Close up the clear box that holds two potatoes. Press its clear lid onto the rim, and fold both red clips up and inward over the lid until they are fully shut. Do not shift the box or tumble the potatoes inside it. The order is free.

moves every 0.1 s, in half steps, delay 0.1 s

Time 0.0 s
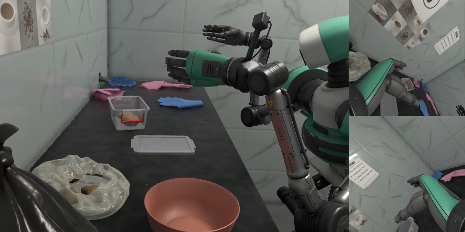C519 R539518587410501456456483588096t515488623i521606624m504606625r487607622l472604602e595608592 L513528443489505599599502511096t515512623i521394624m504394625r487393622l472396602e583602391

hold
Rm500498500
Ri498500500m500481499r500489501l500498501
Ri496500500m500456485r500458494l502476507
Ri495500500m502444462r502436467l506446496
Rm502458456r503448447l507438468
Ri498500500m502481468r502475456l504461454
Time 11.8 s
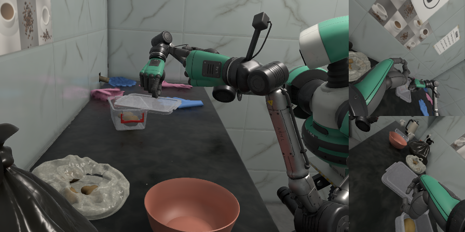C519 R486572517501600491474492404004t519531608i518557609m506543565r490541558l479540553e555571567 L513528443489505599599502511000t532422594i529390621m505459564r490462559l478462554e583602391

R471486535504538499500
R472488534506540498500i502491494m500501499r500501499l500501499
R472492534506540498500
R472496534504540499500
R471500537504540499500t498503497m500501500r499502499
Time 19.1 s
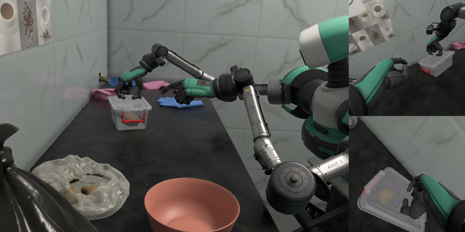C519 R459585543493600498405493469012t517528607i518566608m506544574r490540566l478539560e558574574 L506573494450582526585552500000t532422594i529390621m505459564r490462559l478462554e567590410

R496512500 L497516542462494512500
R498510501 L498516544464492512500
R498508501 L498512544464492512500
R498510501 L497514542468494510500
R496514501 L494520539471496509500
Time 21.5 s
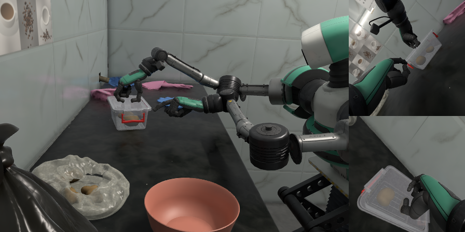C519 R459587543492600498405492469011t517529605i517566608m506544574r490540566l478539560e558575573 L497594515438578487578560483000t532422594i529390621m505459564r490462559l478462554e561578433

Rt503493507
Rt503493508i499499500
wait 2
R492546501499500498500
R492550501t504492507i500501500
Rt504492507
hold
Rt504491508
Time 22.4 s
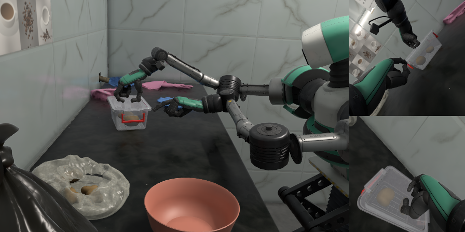C519 R459587543492600498405492469011t517529605i517567608m506544574r490540566l478539560e558575573 L497594515438578487578560483000t532422594i529390621m505459564r490462559l478462554e561578433

hold
Ri500499500
Rt504485507i500504500
R494548502t503481507i499506499
R494544502t504480507i499506500
R496534501t504482506
R497522503t505482505i500501500
R499508503t505482505
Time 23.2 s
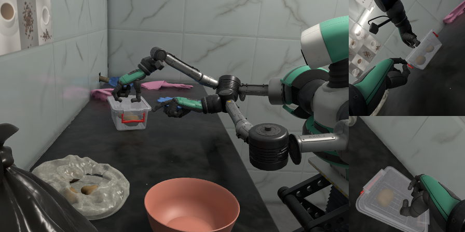C519 R458587542493600498405493469019t517524607i517573608m506544574r490540566l478539560e557575572 L497595515438578487579560483000t532422594i529390621m505459564r490462559l478462554e561578433

R500494504t504483504
R501480504e502486506 L498500501
R504470505499500503500t500493501
R506468510497498508500t498504498
R512480519495496510500t496511496 L502502499
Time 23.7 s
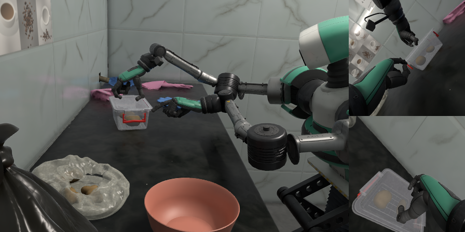C519 R458581544492600497405492469034t520509610i517573608m506544574r490540566l478539560e558572574 L496595515438578487579560483000t532422594i529391621m505459564r490462559l478462554e561578433

R517494534492494514500t497512496
R525502544491492516500
R531508552490492519500
R533508554491492521500
R536510555489492521500
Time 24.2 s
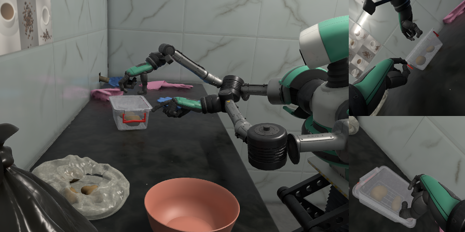C519 R463581553479597491409477465022t517521606i517573608m506544574r490540566l478539560e568579587 L497595515438578487579559483000t532422594i529390621m505459564r490462559l478462554e561578433

R536508555489490521500
R538508554489490521500 L500502500
R540506553489490521500
R542504554489492521500
R541504557491492521500
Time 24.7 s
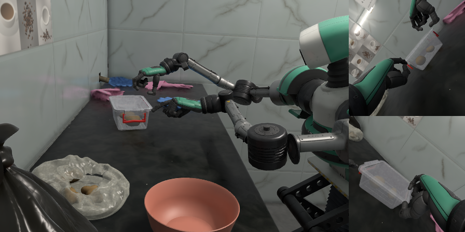C519 R472582566462590480418457461022t517521606i517573608m506544574r490540566l478539560e586583601 L496595515438578487579559483000t532422594i529390621m505459564r490462559l478462554e561578433

R543504556491490521500e576486542
R537510552490490519500
R529518547491494514500
R517532538493496509500
R503546529498498505500
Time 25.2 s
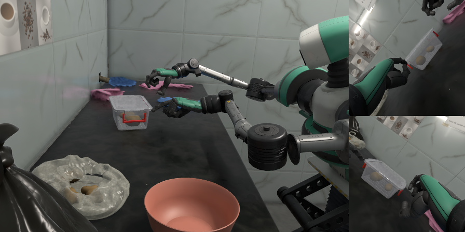C519 R480583579449581471429441460022t517521606i517573608m506544574r490540566l478539560e601582608 L497595515438578487579559483000t532422594i529390621m505459564r490462559l478462554e561578433

R492554523499498503500
R489550515
R489540511
R494524507
R497512503
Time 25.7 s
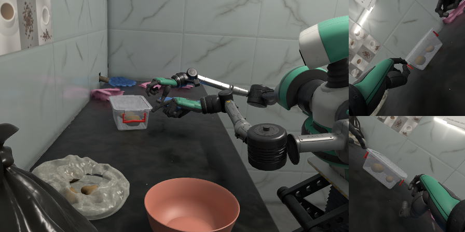C519 R478595584447580470431439460022t517521606i517573608m506544574r490540566l478539560e600589605 L497595515438578487579559483000t532422594i529390621m505459564r490462559l478462554e561578433

hold
hold
hold
Rt502501501i500502501
Rt522513503i499515507m499500511r500499504
Rt542532498i501536509m498521541r499504528l501498509
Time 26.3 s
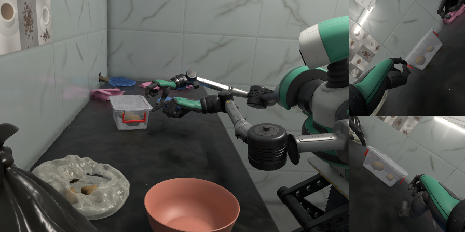C519 R478595584448580470431440460021t529526609i516581613m506543581r490539569l478539560e600589605 L497595515439578487579559483000t532422594i529390621m505459564r490462559l478462554e561578433

Rt547550485i506557495m497570548r495541553l495516537
Rt529560471i507553483m499603519r493594535l485557541
Rt499556467i509532483m500585491r494598503l478580517
Rt488536477i506514489r496566478l484568491
Rt495515488i504503497m501510492l492532484
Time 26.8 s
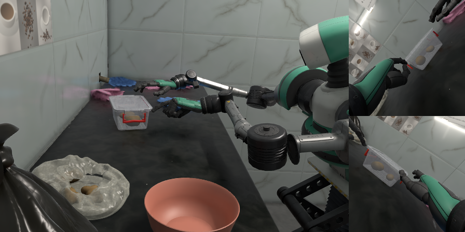C519 R478595584448580470431440460030t563598577i525641599m504646609r483638604l459612595e600589605 L496595515439578487579559483000t532422594i529390621m505459564r490462559l478462554e561578433

Rt498500501i502495505m500485510r500501500l498507494
Rt495490512i502487512m500430517r503458522l501484510
Rt484483519i502475519m501397482r506408506l512442512
Rt475482517i502479515m501414447r507402461l520421481
Rt479488509r505438441l517438456
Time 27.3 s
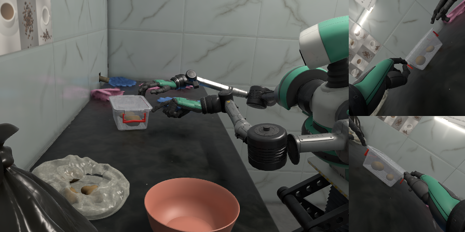C519 R478595584448580470431440460000t546586592i529620616m505546597r488554607l467562600e600589605 L496595515439578487579559483000t532422594i529390621m505459564r490462559l478462554e561578433

Rt486493503i500492504m500493471l511475458
Rt495496500i500493503
Rt499498498m500501494r500501494l501500494
R502502499t500498499 L500502500
R501508497l500500497 L498508501e500494500
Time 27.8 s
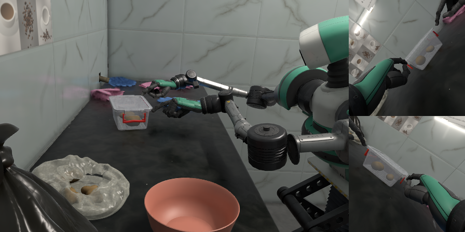C519 R478596584448580470431440460000t533579594i529610621m505540564r490537560l478537557e600590605 L496595515439578487579559483000t532422594i529390621m505459564r490462559l478462554e561578433

R502516493r500500499 L498518501e498492501
R501526491r500500499 L496528501
R502536489l500501499 L494538502
R501540487 L493542503
R501540487 L494540502
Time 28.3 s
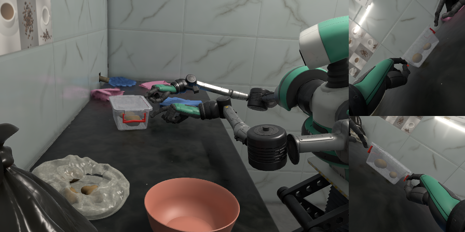C519 R478603582448580470431440460000t533578594i529610621m505540564r490537559l478538555e601593604 L495603516439578487579559483000t532422594i529390621m505459564r490462559l478462554e561580434

R503532490 L497534503
R501524491 L494524502
R494514490e495502498 L488516502
R485506489 L483506500
R481500490 L480500499
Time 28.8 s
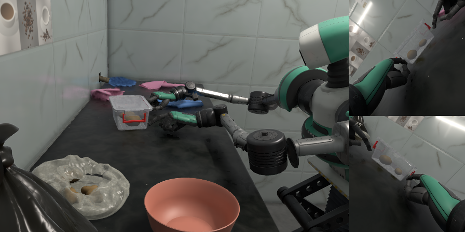C519 R477608579448580470431440460000t533578594i529610621m505540564r490537559l478538555e600595603 L493609517439578487579559483000t532422594i529390621m505459564r490462559l478462554e562583435

R481500490 L479498495
R479500491 L479498495e499490503
R480500493 L478500493
R483498494 L481498495500500500500
R487498494 L487498494
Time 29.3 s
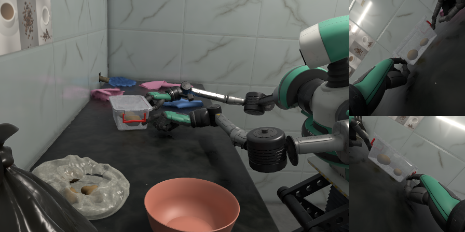C519 R472609577448580470431440460000t533578594i529610621m505540564r490537559l478538555e595596600 L487609515439578487579559483000t532422594i529390621m505459564r490462559l478462554e562581435

R493490498 L493490498
R498486501 L499486496
R500484506 L502484495
R498484511 L506486487
R495486519 L507488480
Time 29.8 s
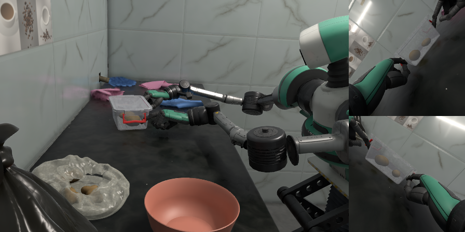C519 R471605578448580470431440460000t533578594i529609621m505540564r490537559l478538555e594595600 L487606514439578487579559483000t532422594i529390621m505459564r490462559l478462554e561580434

R492486524 L507486474
R491484527i499501500 L508484471
R490480525 L508478476
R493474520 L507474480
R497468514 L505468485e497480486
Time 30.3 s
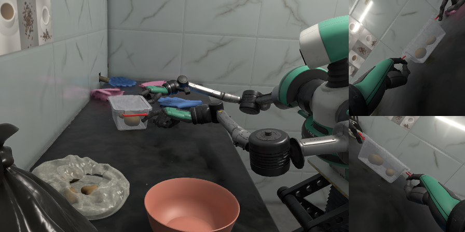C519 R469601584448580470431440460000t533578594i529610621m505540564r490537559l478538555e590594599 L489601508438578487579559483000t532422594i529390621m505459564r490462559l478462554e561579427

R498466507 L502468493
R502468499 L501466502
R503472492 L498472507
R505476490 L498476511
R503482490 L498484511
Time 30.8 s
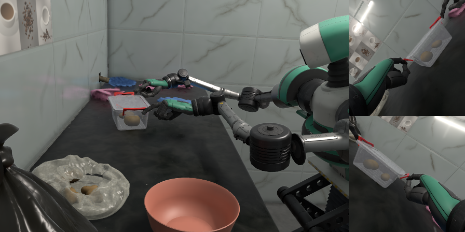C519 R469594584448580470431440460000t533578594i528610621m505540564r490537559l478538555e590591600 L489594508439578487579559483000t532422594i529390621m505459564r490462559l478462554e560575428

R502488493 L498488507
R497492499 L497492497
R492492501 L495492491
R487494499 L490494491
R486496497 L487496494
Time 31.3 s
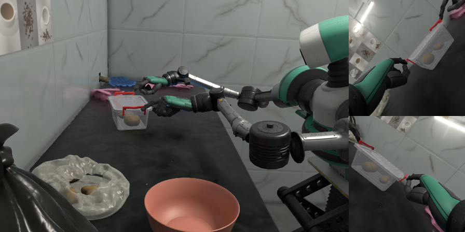C519 R467592583448580470431440460000t533578594i528610621m505540564r490537559l478538555e588590599 L487592508439578487579559483000t532422594i529390621m505459564r490462559l478462554e560575428

R492496497
hold
hold
hold
hold
R500500500
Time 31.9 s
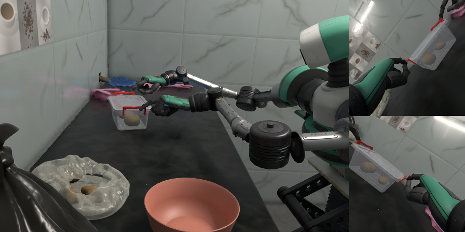C519 R467592583448580470431440460000t533578594i528610621m505540564r490537559l478538555e587590598 L486592508439578487579559483000t532422594i529390621m505459564r490462559l478462554e560575428

hold
R501500502 L504496499
L506496500
R500500500
hold
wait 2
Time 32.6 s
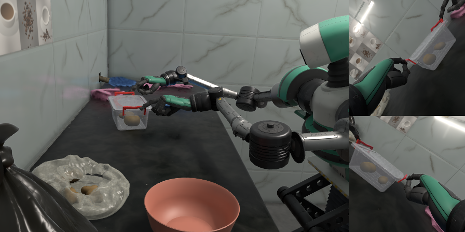C519 R467592583448580470431440460000t533578594i528610621m505540564r490537559l478538555e587590598 L487592508439578487579559483000t532422594i529390621m505459564r490462559l478462554e560575428

hold
R500498496 L501498502
R499498492 L499496509
R499500487 L499496513
R501500485 L497498514
R503500486 L496500512
R504500488i501500500 L499500513e497486514
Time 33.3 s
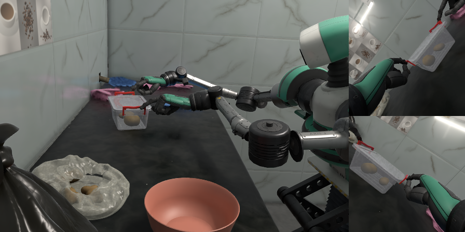C519 R467592580448580470431440460000t533578594i527610621m505540564r490537559l478538555e587591598 L486591510439578487579559484000t532422594i527391622m505459564r490462559l478462554e560574430

R506502487e507496508 L499500513e496480512
R506502487 L499502513e498480511
R507502484i504501500 L499502515497502499500i504497499e499484513
R506502483i507500500 L500502517i505496499e499488515
R508504482i509501499 L500502517i507496499
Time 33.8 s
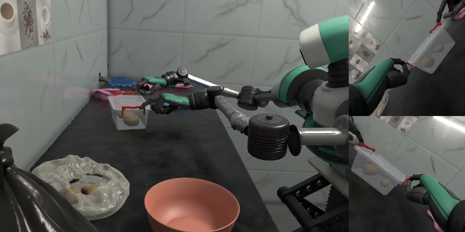C519 R468592579447579470430439462000t533578594i522610622m505540564r490537559l478538555e589590600 L486591512438578486579560485000t532422594i522392622m505459564r490462559l478462554e560570433

R507504480i511500499 L498502518i510495498
R508504482i512500499 L501504519i511495498
R506504483i513500500 L501504519i512495498
Ri514498500 Li514494497
R504504483i515498500 Li516494497
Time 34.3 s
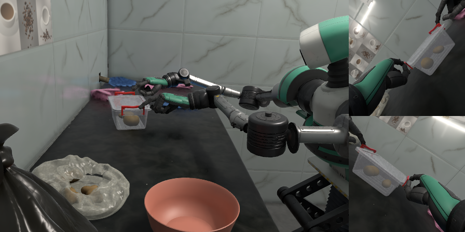C519 R468592578447579471430439464000t533578594i521610621m505540564r490537559l478538555e591590601 L485591514438577486579560487000t532422594i519393622m505459564r490462559l478462554e560571435

R504504483i516499500 Li517493497
Ri517497501 Li518493497
Ri518497501 Li519493497
Ri519499500 Li521493496
Ri520499499 Li521493496
R503506486i521499499 L503502514i522493495
R499506492i522499499 L505502507i523493495
R494506500i523499499 L507504497i523493495
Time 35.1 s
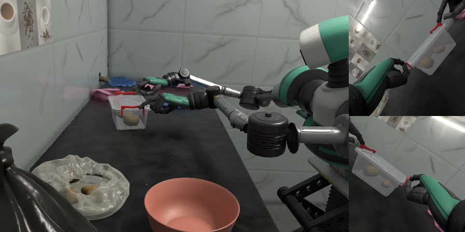C519 R468592578446579471429439464000t533578594i524610622m505540564r490537559l478538555e590590601 L485591513438577486579560488000t532422594i524391622m505459564r490462559l478462554e560571434

R490506508i522498498 L508504488i522494495
R489506515 L508504482i521496495
R488506520i515498498 L510502475
R490502525i510498499 L511500472i515499496e500494461
R499492530i505498500 L520492473i508499497e501490463
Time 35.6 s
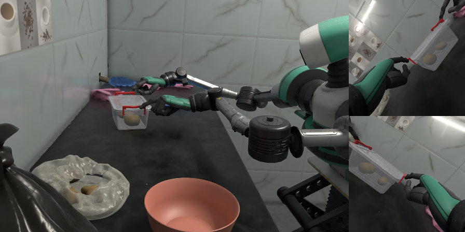C519 R465593583448579469430439462000t533578594i544609620m505540564r490537559l478538555e586590598 L487592507438578487579560485000t532422594i546387617m505459564r490462559l478462554e560571427

R511474539i496500501 L530476473i502498499e502484465
R524458545i487501501 L543460477i487503504
R535446547i486501501 L552448480i483504505
R538446543i490501501 L554446486i485505504
R534450538i495501500 L551450487
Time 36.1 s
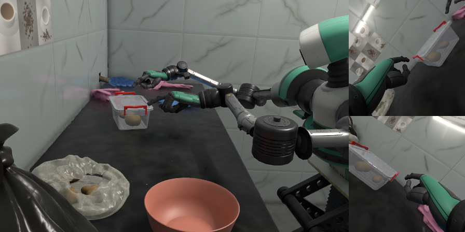C519 R470584593447579470431439460000t533578594i532609621m505540564r490537559l478538555e588586601 L496584502438578487579559483000t532422594i535389620m505459564r490462559l478462554e560567419

R527462530 L537462490i496501501
R518476519i499500500 L523476493
R507488508 L512488498i498500500
hold
hold
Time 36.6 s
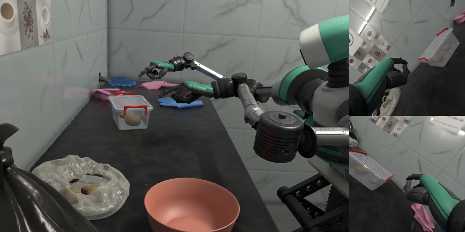C519 R475577598448580470431439460000t533578594i529610621m505540564r490537559l478538555e590583603 L504577500439578487579559483000t532422594i529390621m505459564r490462559l478462554e560565418

hold
hold
hold
hold
hold
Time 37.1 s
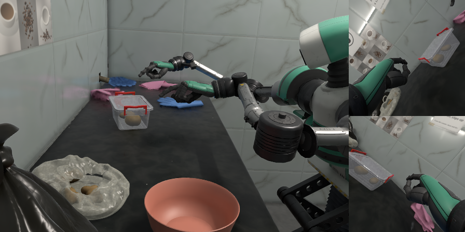C519 R475577598448580470431439460000t533578594i529610621m505540564r490537559l478538555e590583603 L503577500439578486579559483000t532422594i529390621m505459564r490462559l478462554e560565418

hold
hold
hold
hold
hold
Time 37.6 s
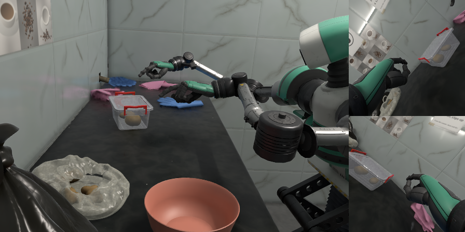C519 R475577598448580470431439460000t533578594i529610621m505540564r490537559l478538555e590583603 L503577500439578486579559483000t532422594i529390621m505459564r490462559l478462554e560565418

done
